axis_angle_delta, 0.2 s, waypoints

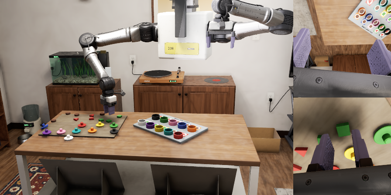R 334 -378 74, 0 1 -100, 40 92 0, 32. L 448 280 502, 0 0 -100, 0 -100 0, 94. Base. Camera 1875 496 705, -88 -36 -30, -37 93 -3

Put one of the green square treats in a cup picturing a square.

right position: 0.1 0.0 -0.3
base: 0.0 0.0 0.0
